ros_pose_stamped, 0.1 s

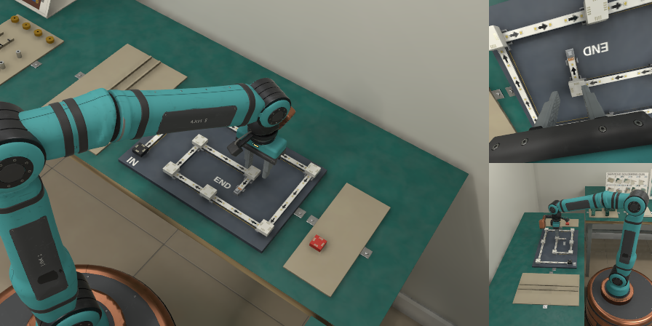R 478 -317 56, 0 0 -100, 24 97 0, 39. Camera -392 -541 1179, 60 18 -78, 36 -93 7
pose: {position: {x: 0.4781, y: -0.3172, z: 0.0564}, orientation: {x: -0.121, y: -0.993, z: 0.000, w: 0.001}}
gripper: {position: 0.0395}

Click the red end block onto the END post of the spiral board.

pose: {position: {x: 0.4512, y: -0.3651, z: 0.0650}, orientation: {x: -0.120, y: -0.993, z: -0.001, w: 0.002}}
